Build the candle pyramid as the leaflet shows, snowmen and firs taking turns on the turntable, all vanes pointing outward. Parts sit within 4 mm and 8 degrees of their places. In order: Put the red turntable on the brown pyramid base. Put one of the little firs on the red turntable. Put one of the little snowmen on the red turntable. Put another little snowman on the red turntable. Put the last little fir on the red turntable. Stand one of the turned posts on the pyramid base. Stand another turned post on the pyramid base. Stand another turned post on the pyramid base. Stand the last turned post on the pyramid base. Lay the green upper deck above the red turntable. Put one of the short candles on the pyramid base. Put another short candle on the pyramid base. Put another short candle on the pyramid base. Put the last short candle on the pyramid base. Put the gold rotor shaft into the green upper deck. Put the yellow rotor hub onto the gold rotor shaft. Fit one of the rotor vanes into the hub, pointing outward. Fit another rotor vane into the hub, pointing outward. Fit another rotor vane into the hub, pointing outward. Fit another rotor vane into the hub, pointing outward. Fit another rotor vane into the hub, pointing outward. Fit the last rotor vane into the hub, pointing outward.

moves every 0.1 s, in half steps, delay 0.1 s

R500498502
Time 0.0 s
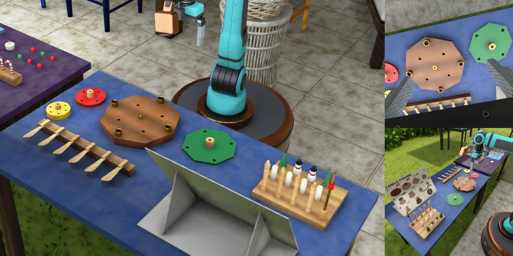C539 R503725653500600500584500445110

R494486504500502500500
R484470507500504500500
R455470517500510500500
R418486527500516500460
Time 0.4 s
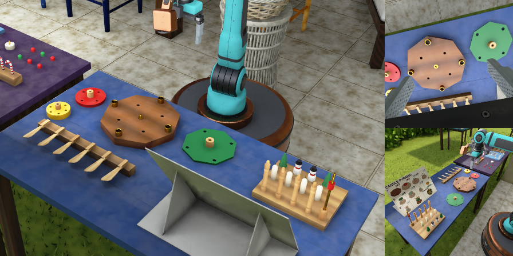C539 R501723653500600500583500444110

R390520536500520500460
R374554539500524500460
R373582541500524500476
R375598541500524502500
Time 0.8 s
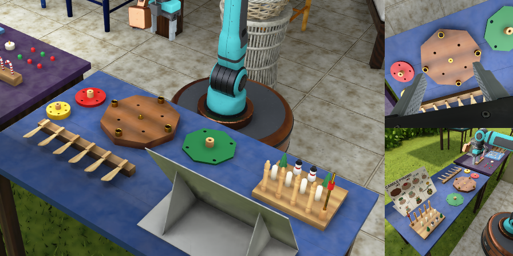C539 R480729659501600500574499433070

R382608539500524502500
R386614540500522502500
R388618538500522502500
R388618538500522502500
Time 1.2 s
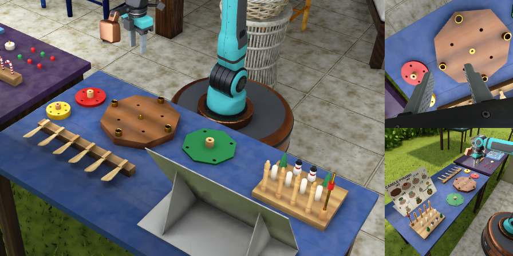C539 R462745665501600500566499425046

R388618536500522502500
R388620536502522502500
R390620536502522502500
R392620536502520502500
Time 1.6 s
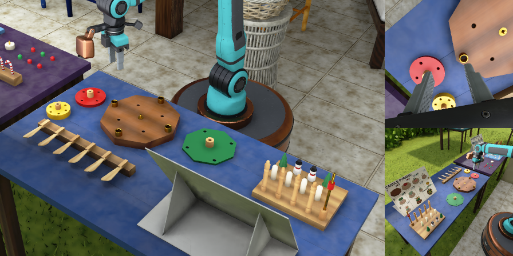C539 R443766671501600500555499416046

R396616534500520502500
R402612531500518502500
R420596526500516502500
R443576519500512502500
